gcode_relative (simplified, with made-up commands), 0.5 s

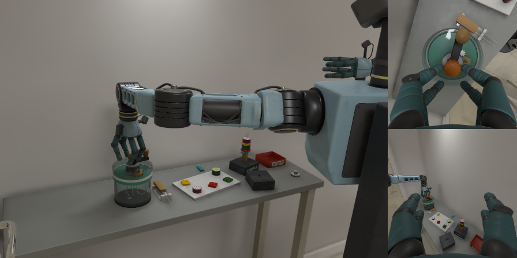R 420 -48 477, 40 91 -7, 92 -40 2, 112, tips 19 -66 131, 19 66 131, -19 66 131, -19 -66 131. L 370 632 166, 0 1 -100, -67 -75 -1, 31, tips 19 24 131, 19 -24 131, -19 -24 131, -19 24 131. Base. Camera -729 581 648, 94 -14 -33, -13 -99 5

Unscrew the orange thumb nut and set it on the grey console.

T2 G91 G1 X0.0 Y0.0 Z0.0 A0.0 B0.0 C0.0 S6.5
T2 M100 (thumb) 0.0 -29.1 -18.9
T2 M100 (index) 0.0 41.6 -33.6
T2 M100 (middle) 0.0 40.6 -30.3
T2 M100 (ring) 0.0 -40.6 -30.3
